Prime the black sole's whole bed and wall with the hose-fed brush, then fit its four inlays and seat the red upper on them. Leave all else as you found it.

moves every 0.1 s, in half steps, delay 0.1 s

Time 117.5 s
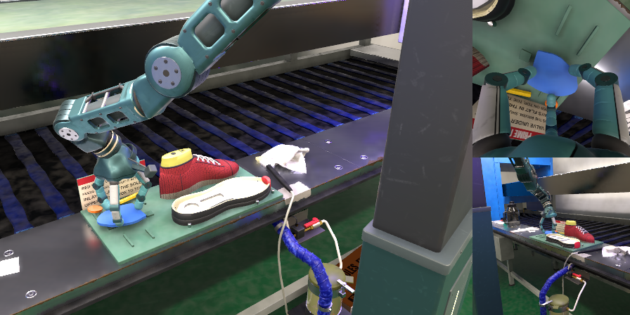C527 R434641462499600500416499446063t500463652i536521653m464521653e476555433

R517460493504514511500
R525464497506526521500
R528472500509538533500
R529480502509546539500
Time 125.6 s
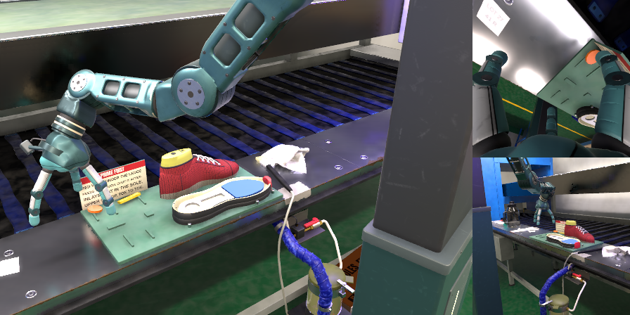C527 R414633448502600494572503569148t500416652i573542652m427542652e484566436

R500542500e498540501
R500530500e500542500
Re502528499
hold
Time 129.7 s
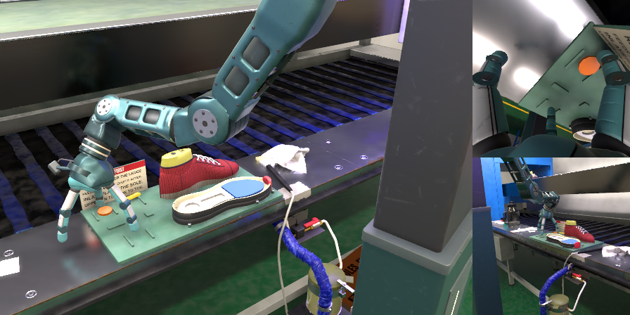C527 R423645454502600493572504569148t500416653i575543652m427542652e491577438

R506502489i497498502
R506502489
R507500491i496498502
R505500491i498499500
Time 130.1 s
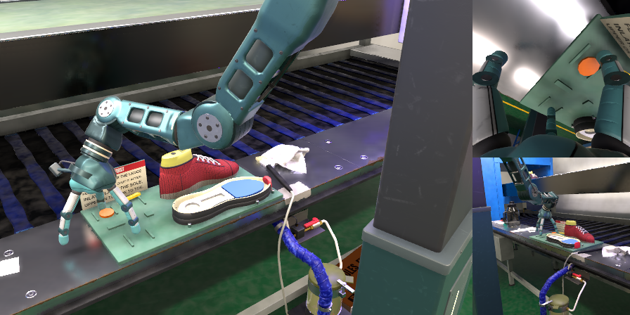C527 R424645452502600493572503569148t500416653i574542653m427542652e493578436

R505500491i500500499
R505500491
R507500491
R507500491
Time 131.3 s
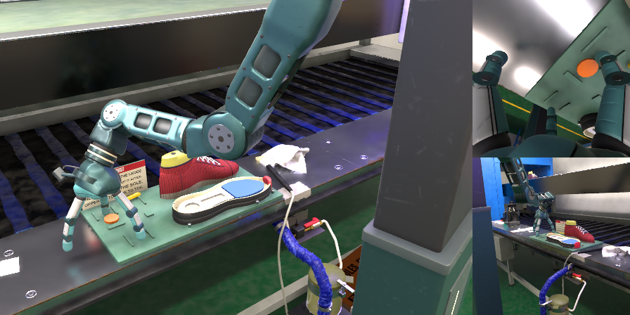C527 R428645447502600493572504569148t500416653i573542652m427542652e497581433

R487490527
R489492537
R497498537
R504500537
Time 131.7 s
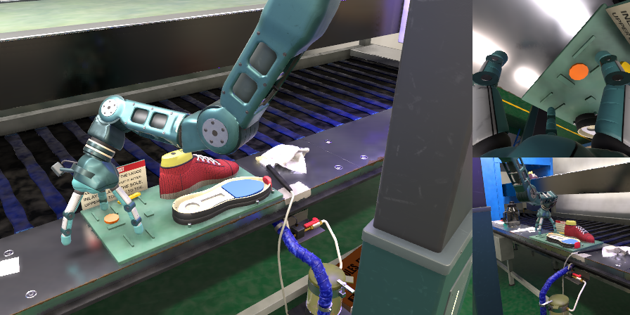C527 R426644452502600493572504569148t500416653i573542652m427542652e494579436

R507500534
R512504530
R518506523
R517504517
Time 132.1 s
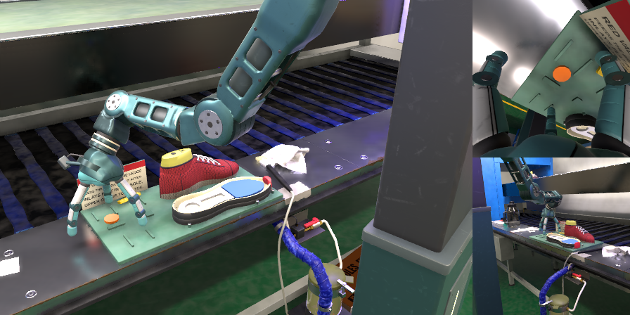C527 R427644459502600493572504569148t500416653i573542652m427542652e493577439

R516502513
R515500511
R514500509
R514500509
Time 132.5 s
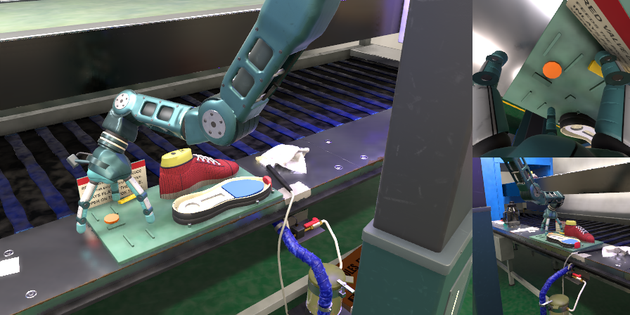C527 R431645462502600493572504569148t500416653i573542652m427542652e495578440

R513500512
R513500512
R513500510
R514500509
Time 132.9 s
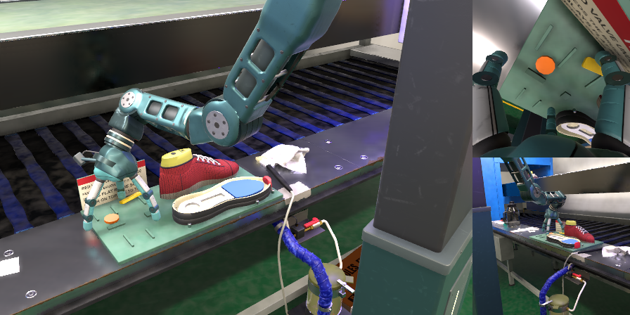C527 R434645464502600493572504569148t500416653i573542652m427542652e497579441

R514502509
R513502501
R512500491
R509500486
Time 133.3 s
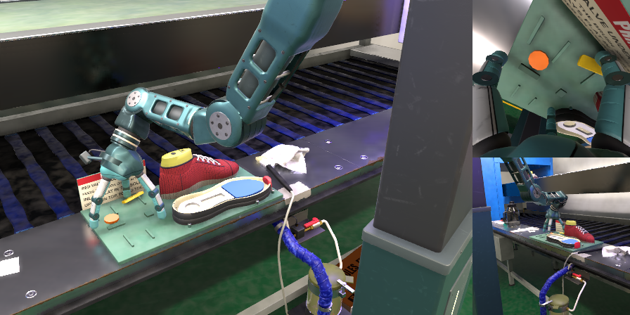C527 R437645466502600493572504569148t500416653i573542652m427542652e499580440

R509500486
R509500486
R510500487
R510500487
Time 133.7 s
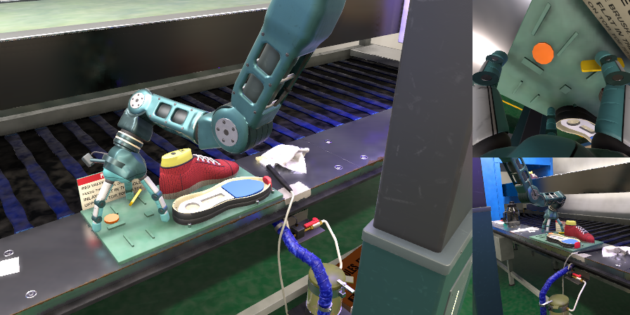C527 R439645463502600493572504569148t500416653i573542652m427542652e502582438

R510500487
R510500487
R508500488
R505500491
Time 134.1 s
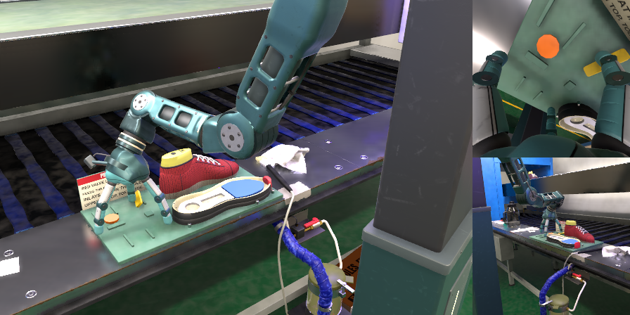C527 R441645460502600493572504569148t500416653i573542652m427542652e504583435

hold
hold
hold
hold
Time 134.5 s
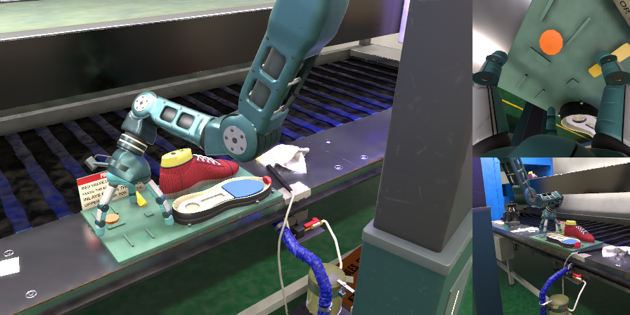C527 R441645459502600493572504569148t500416653i573542652m427542652e505583435

hold
hold
hold
hold
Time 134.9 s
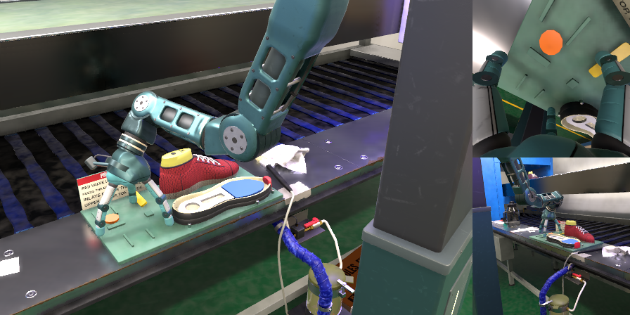C527 R441645459502600493572504569148t500416653i573542652m427542652e505583435

hold
R497498499t500501500i498499500m502499500
R497496497t500507500i493496500m506496500
R494494496t500512500i489494500m511494500
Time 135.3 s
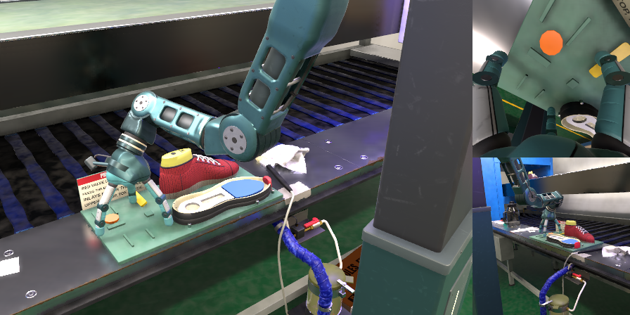C527 R441645459502600493572504569146t500418653i570540652m430541652e504583435

R497492497t500511500i489494500m510494500
R497482499t500508500i490494500m510494500
R501474502t500506500i489494500m510494500
R500470506t500505500i489494500m510494500
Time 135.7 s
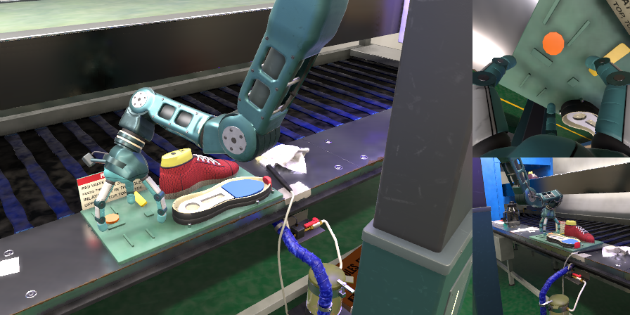C527 R440642459502600493572504569120t500430653i558534652m441534652e504583435

R500472511502498499500t500506500i489494500m510494500
R500480511509492496500t500507500i489494500m510494500
R498488511517486495500t500508500i489494500m510494500
R497494510519484495500t500509500i490494500m510494500
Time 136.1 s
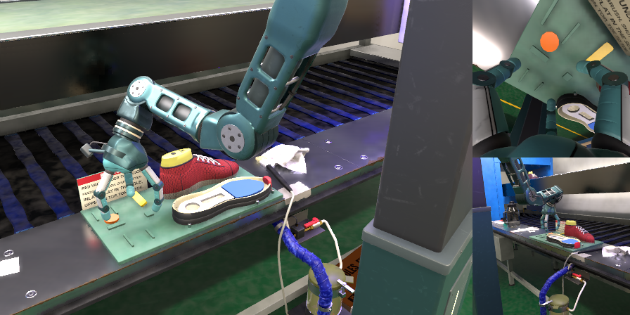C527 R440637461503600497569500572096t500438653i545526652m453527652e503583435

R496494512519484495500t500509500i490494500m510494500
R497496514521482494500t500509500i490494500m510494500
R498496516521482494500t500508500i490494500m510494500
R498496516521484494500t500511500i490494500m510494500
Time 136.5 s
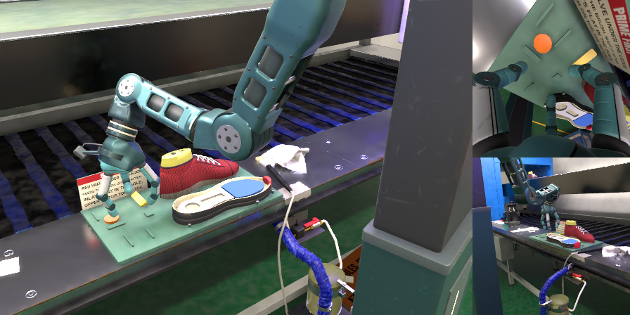C527 R440636465507599515558484580067t500450653i532519652m466520653e501582434

R497496514519484495500t500512500i490494500m511494500
R497496514519482495500t500512500i490494500m511494500
R498496516521482494500t500513500i496497500m510494500
R498496516521482494500t500513500i495497500m505497500
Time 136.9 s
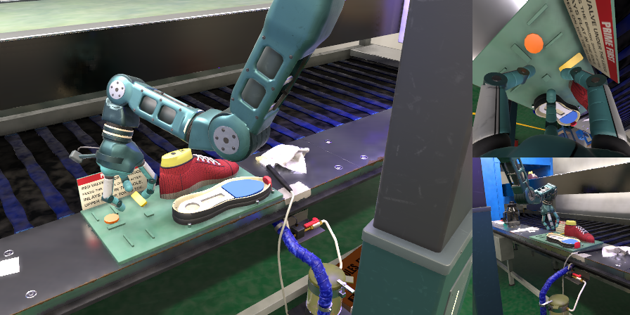C527 R439635468508595530547470583040t500465653i521512653m478513653e499582433

R497498514521484494500t500513500m504498500
R498498516521484494500t500502499i496498499m504498499
R499498513519484495500t500504498i491495497m508495497
R499498509512490497500t500502500i499500500m501500500
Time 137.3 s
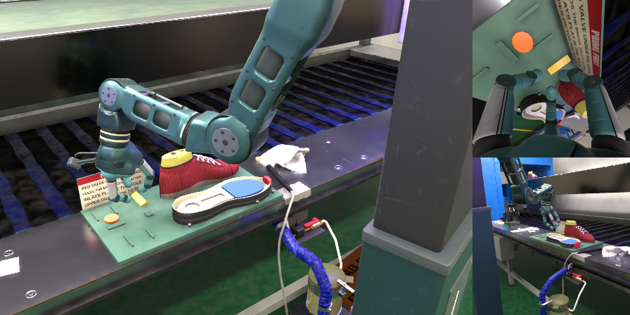C527 R439634472508589545536455582026t500474652i517510652m484509652e499582431

Rt500506499i497498499m503498499
Rt500507498i496497497m505497497
Rt500502500i502501501m497502501
R499504503t500500501
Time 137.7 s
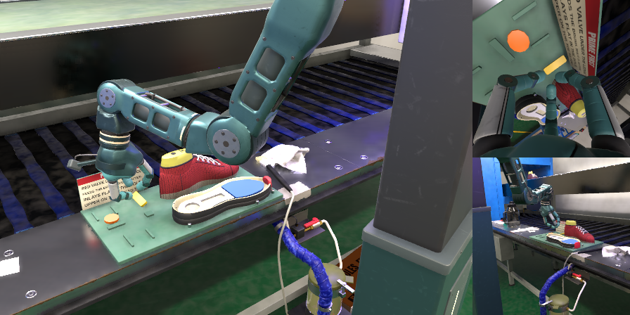C527 R439634472507588547534454582016t500481651i513508650m488507650e499582430

R497518520500498500500
R497534536
R499542537500498500500
R504542526
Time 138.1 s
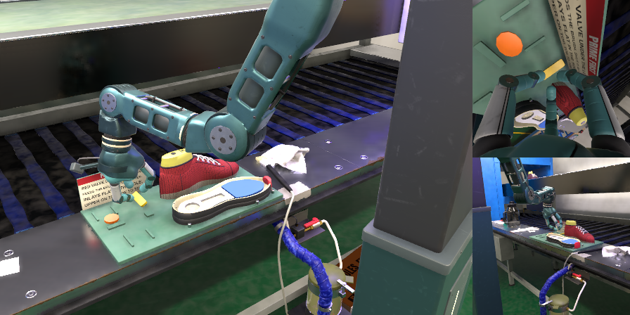C527 R438639477507588547534454582024t500479652i517510652m482510652e498582432

R507534517
R507522508
R505510502
hold
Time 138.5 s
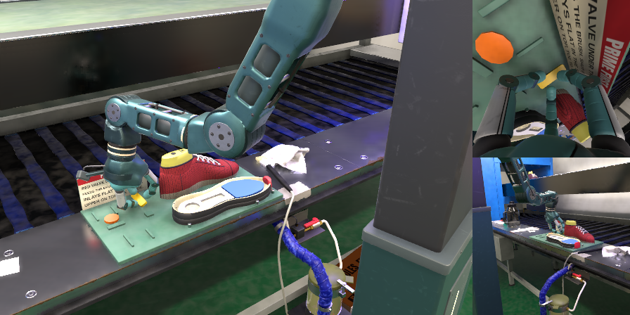C527 R439645480506588547533454582023t500481652i517510652m482510652e498581434

R503506501t500498501
hold
Rt500497502
Rt500499502i498499500m502499500
Rt500502501i496498500m504497500
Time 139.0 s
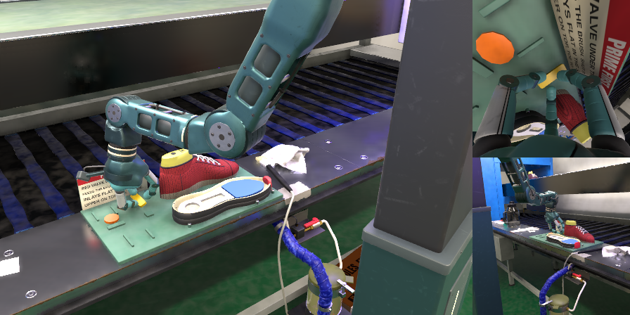C527 R439645480506588547533454582023t500481651i517510652m482510652e498581434

Rt500503501
Rt500504501i496498500m505497500
Rt500503501i496497500m502499500
Rt500504500i496498500m500500499
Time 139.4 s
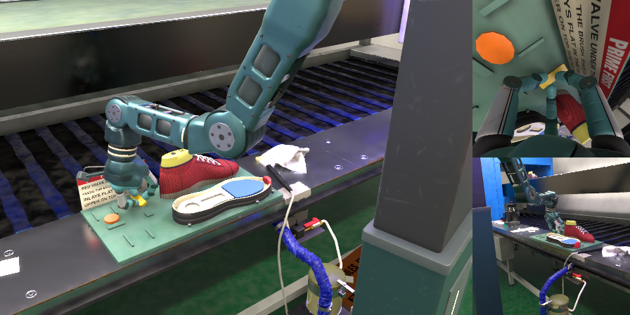C527 R439645480506588547533454582015t500485652i514508652m485508653e498581434

Rt500505500i495497500m500500499
Rt500506500i495497500
Rt500506500i495497500
Rt500506499i495497500
